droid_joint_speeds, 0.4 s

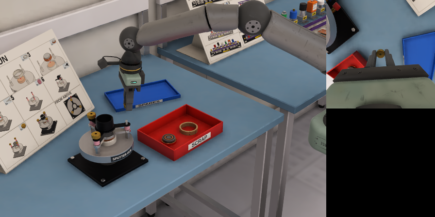R joints 42 54 -12 56 14 65 -26, 518 -514 934, 10 -4 -99, -47 -88 -1, 24. Torso joints 494. Base. Camera 1445 669 1810, -58 -63 -51, -73 68 -2

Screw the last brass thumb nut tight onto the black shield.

[-0.25, -0.14, -0.02, -0.12, -0.06, 0.25, 0.26, 1.00, 0.000, 0.000, 0.000, 0.000]
